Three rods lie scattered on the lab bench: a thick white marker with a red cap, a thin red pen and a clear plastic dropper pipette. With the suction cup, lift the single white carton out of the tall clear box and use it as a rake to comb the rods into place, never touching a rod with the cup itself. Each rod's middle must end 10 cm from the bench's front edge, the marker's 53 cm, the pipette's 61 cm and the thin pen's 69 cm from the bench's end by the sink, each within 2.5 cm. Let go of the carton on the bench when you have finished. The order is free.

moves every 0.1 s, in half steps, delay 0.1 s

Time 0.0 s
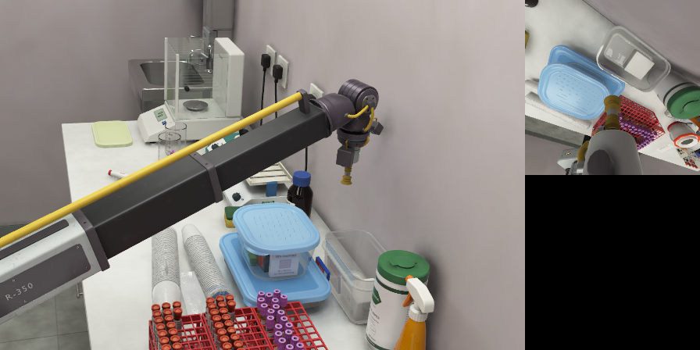C525 R556659581500600500588500453040e536618568

hold
R506506492
R514518480
R528538462
R541554449
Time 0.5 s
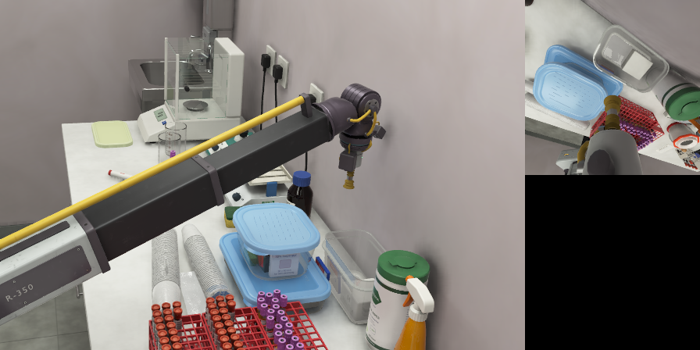C525 R559663577500600500588500453040e538622564

R546570442
R546582442
R538586452
R531592460
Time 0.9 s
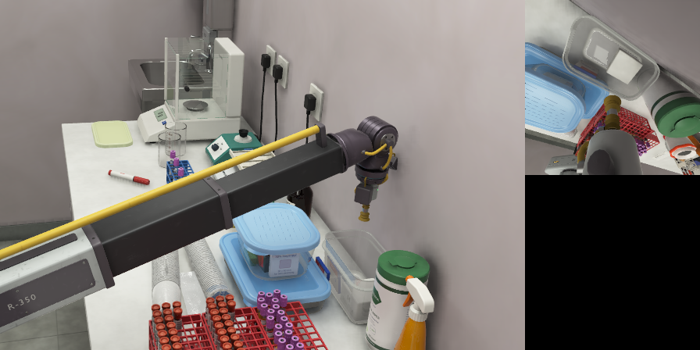C525 R568679566500600500588500453040e546636554

R520594473
R514596482
R508594490
R503588495
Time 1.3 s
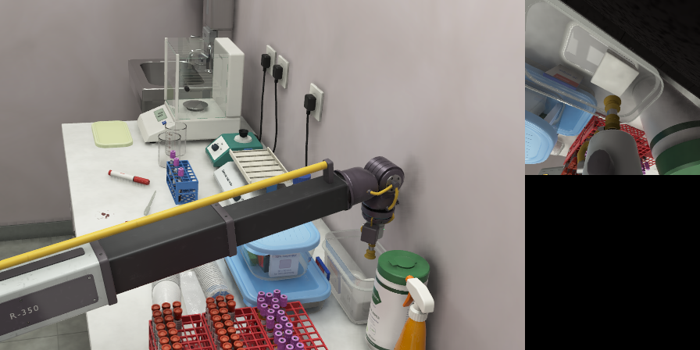C525 R571698561500600500588500453040e549653550

R500574498
R500556500
R500532502
hold
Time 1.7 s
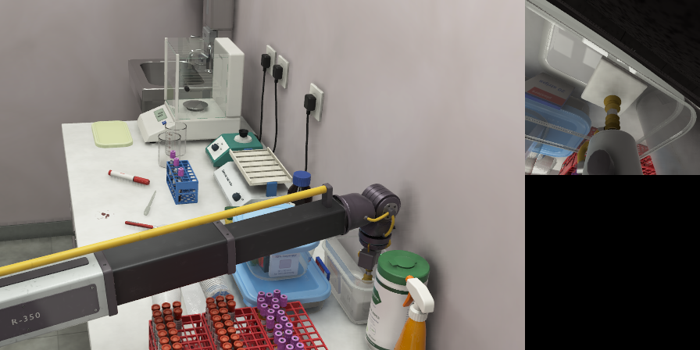C525 R571710561500600500589500453040e549664550

hold
hold
hold
R500500500500500500460
R500504500
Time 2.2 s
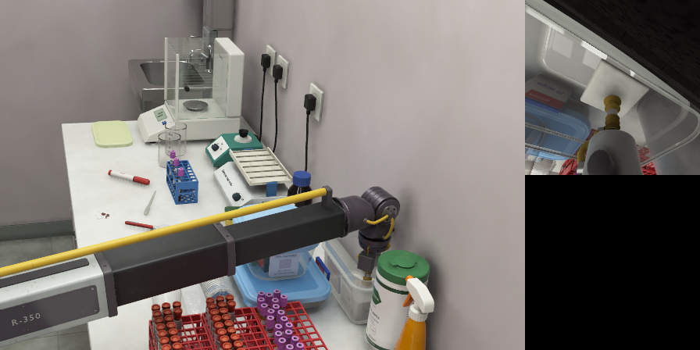C525 R571711561500600500588500453040e549664550

R500510500
R500512500
R500512500
R500512500
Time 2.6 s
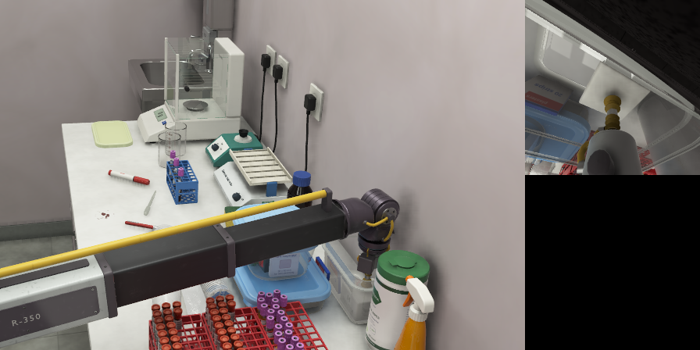C525 R571712561500600500588500453000e549666550

R500512500
R500512500
R500512500
R500512500
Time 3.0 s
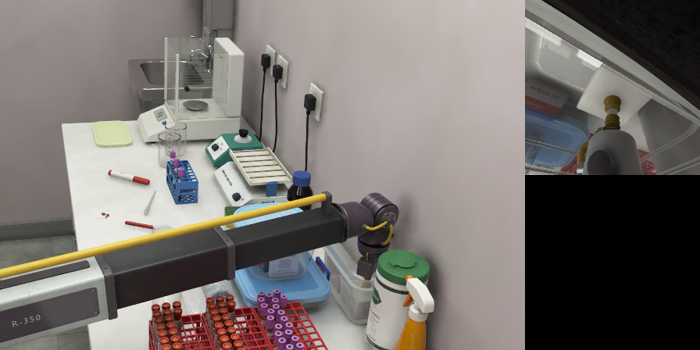C525 R572715561500600500588500453000e549668550

R500500500
hold
hold
hold
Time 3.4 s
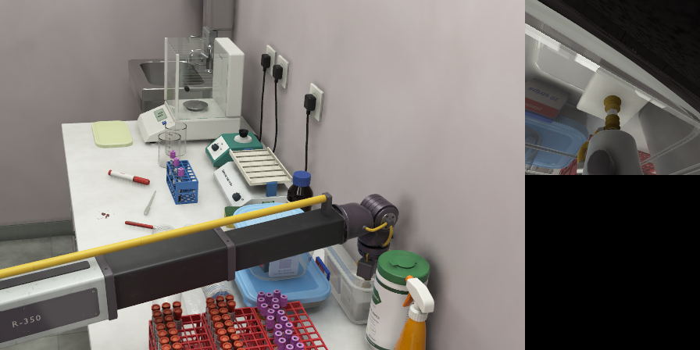C525 R572715561500600500588500453000e549668550

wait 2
R500498500
R500480500
R500458500
R500428500
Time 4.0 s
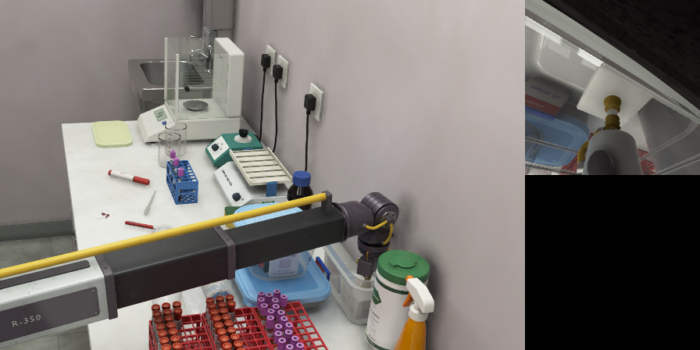C525 R571711561500600500588500453000e549665550

R500408500
R500396500
R500392500
R498394500
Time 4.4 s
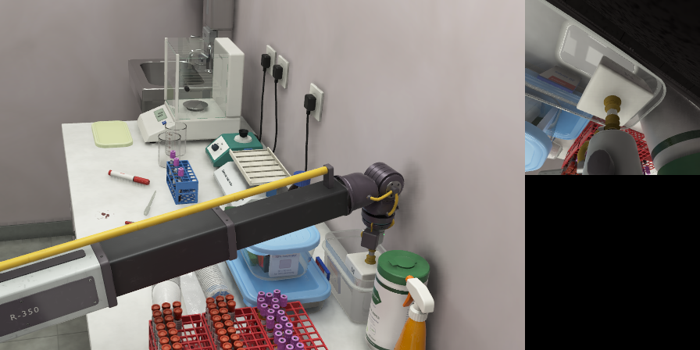C525 R571691561500600500588500453000e549647550

R495398503
R481410515
R462428530500502502500
R436458548500504500500
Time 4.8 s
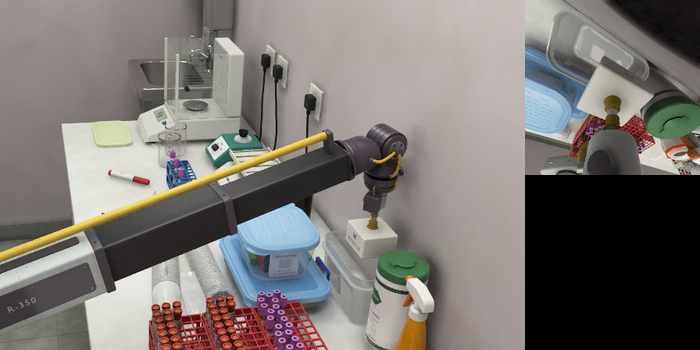C525 R568673564500600500588500453000e546630553

R416482561500504500500
R406498570500504500500
R406500572
R406498570500504500500
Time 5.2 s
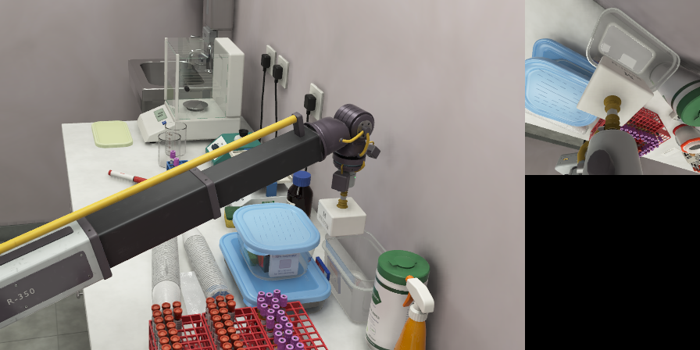C525 R550670577500600500587500451000e529629564

R406498570500504500500
R408500570500504502500
R406500572500504502500
R406500572500506500500
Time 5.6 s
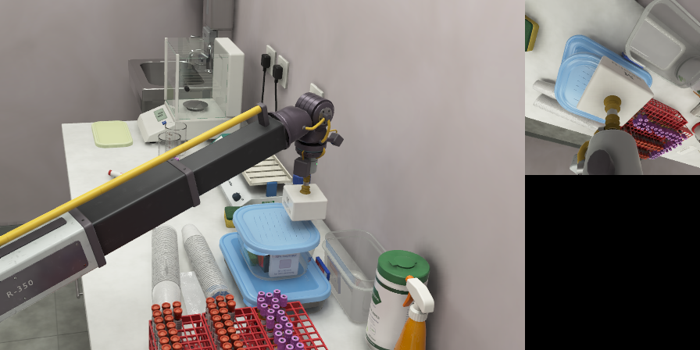C525 R530670592500600500586500448000e511629577

R406500570
R406502570500504500500
R408504570500504502500
R408508570500506502500
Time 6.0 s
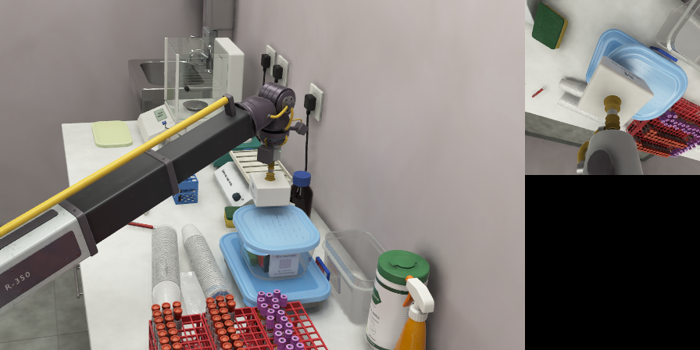C525 R511671606500600500584500445000e494629589

R406512570502506500500
R406518570502506500500
R408524570500506500500
R412530569500506500500
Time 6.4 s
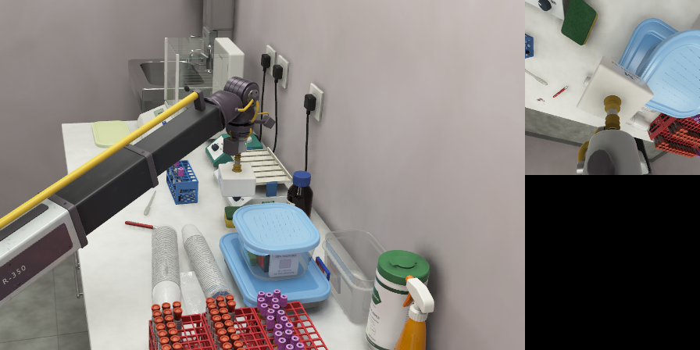C525 R491674620500600500581500442000e476633601

R413534566500508500500
R413542564500508502500
R416550563500508502500
R420558560500508500500
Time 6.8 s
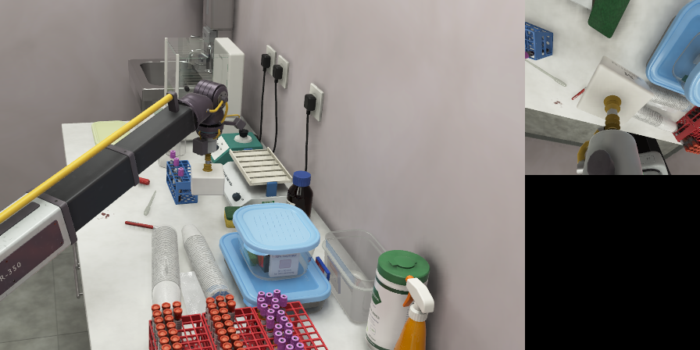C525 R473683634500600500578500437000e460640613

R425564557500510500500
R429574554500510500500
R434578551500510500500
R439574546
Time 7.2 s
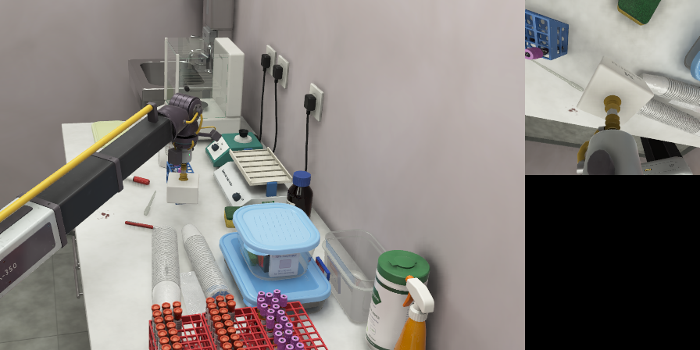C525 R458698645500600499573499432000e447653623

R448564539502504501500
R460548530
R472532521500502500500
R486514512
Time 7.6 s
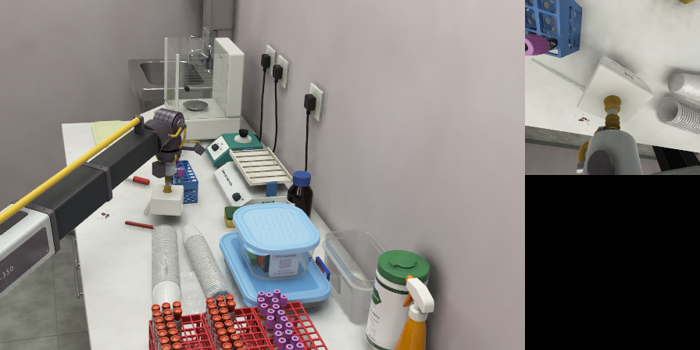C525 R449708651500600500572500431000e440662628

R497506503
hold
hold
R500498500
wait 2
R500498500
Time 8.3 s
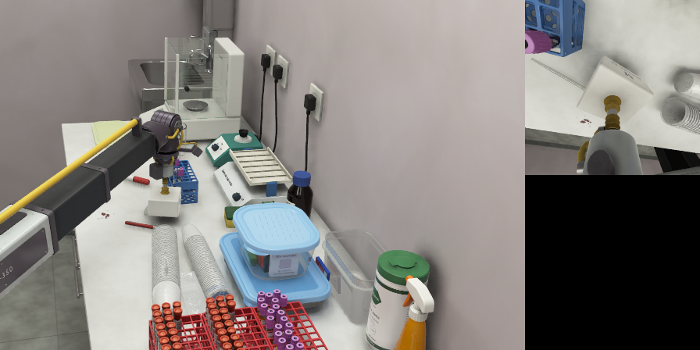C525 R449709652500600500572500430000e439663629

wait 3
R505512503
R507524504500498500500
R501532504
R491528504
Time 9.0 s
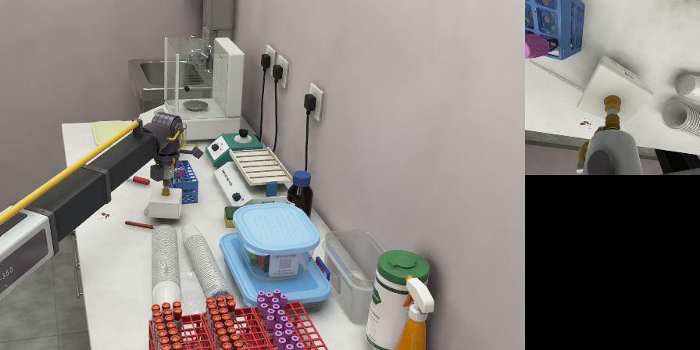C525 R450712652500600500572500431000e440666629

R480516511
R474506521
R475500533
R481500542
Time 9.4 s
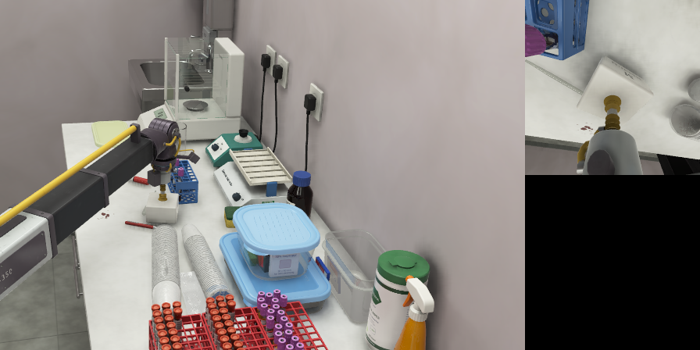C525 R445715655500600500572500431000e436668633

R486498546
R486498546
R485500549
R485500547
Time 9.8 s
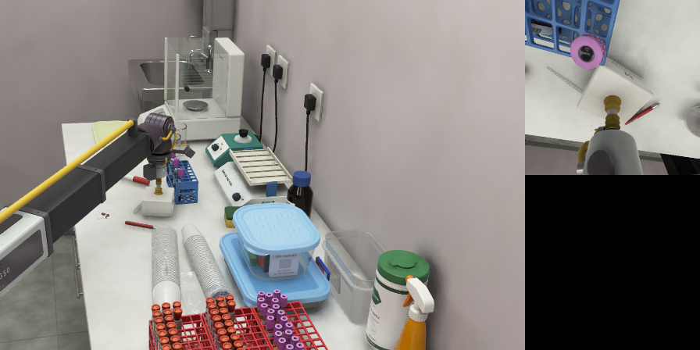C525 R442715664500600500572500431000e433668642

R486500546
R486498546
R486500543500504500500
R482500537500510500500
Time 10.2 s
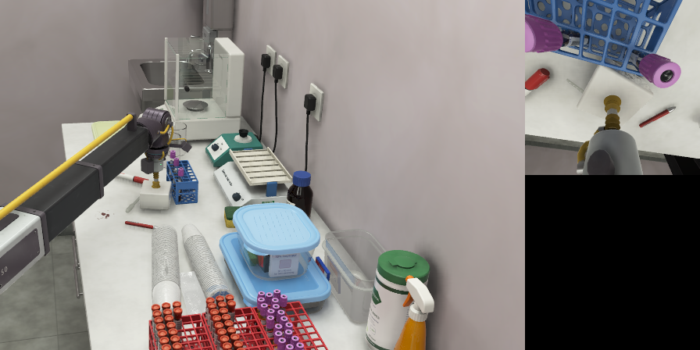C525 R439715674500600500572500431000e431668652

R472500521500512500500
R463500507500512500500
R461498499502510500500
R469498499500508500500
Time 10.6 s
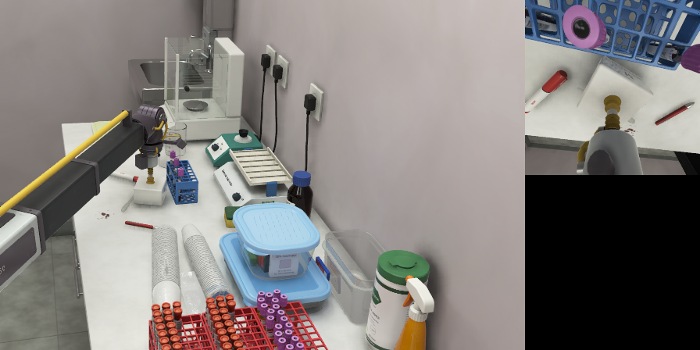C525 R434715678500600500567500426000e427668654

R484500500500504502500
hold
hold
hold
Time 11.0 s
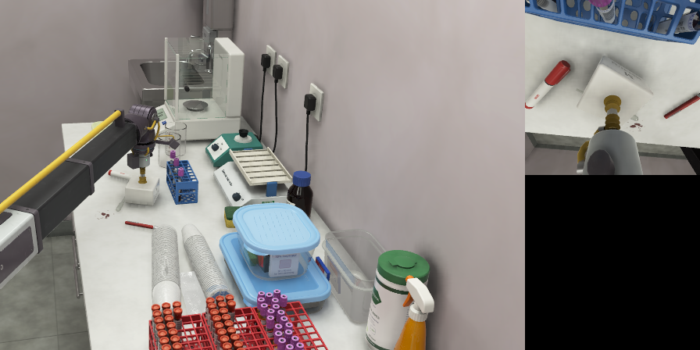C525 R430715678500600500564500424000e423668654

hold
hold
hold
R500498500500484500500
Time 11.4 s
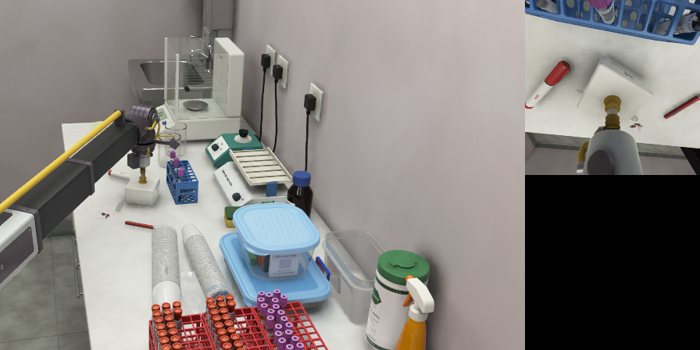C525 R430715678500600500564501424000e423668654

R499498502500466500500
R488500509500452500500
R477500516500448498500
R470500520500446498500
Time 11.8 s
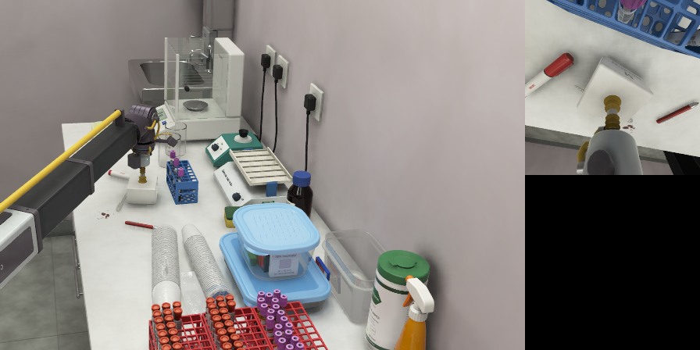C525 R429715679500600500581500442000e421668655

R465498519500444500500
R463500515500442502500
R461500509500442500500
R460500505500442500500
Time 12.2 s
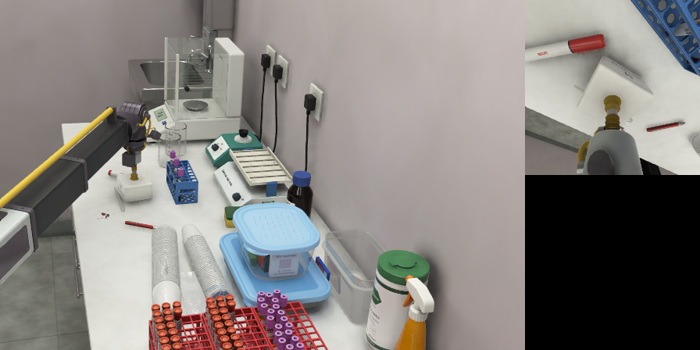C525 R421715682500600500598500478000e415668658

R462498503500444500500
R469498499500454500500
R477496497500464500500
R488482501500480500500
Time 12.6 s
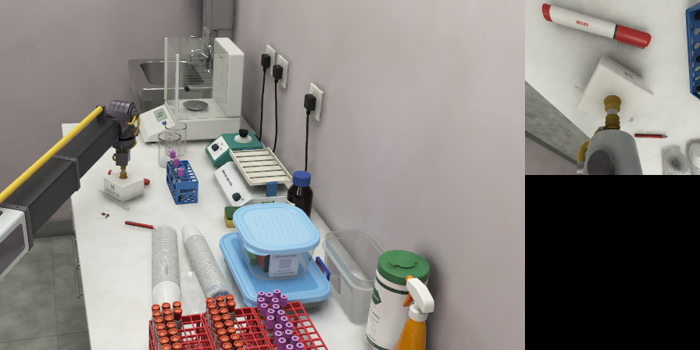C525 R415715683500600500599500511000e410668658

R498468507
R504462518500498500500
R508466533500496500500
R515480560500490500500
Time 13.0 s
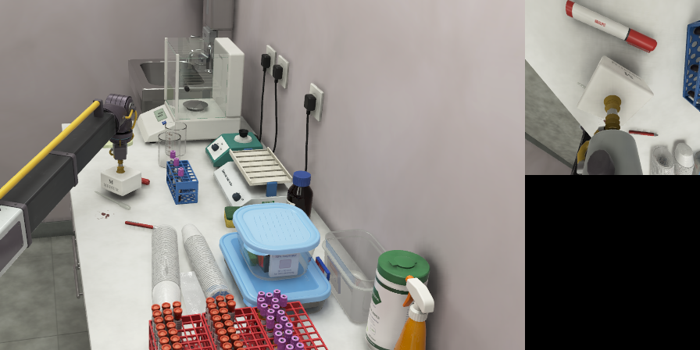C525 R414709685500600500598500520000e409662662

R518496582500486500500
R520506598500484500500
R518504603500484500500
R520504598500486500500
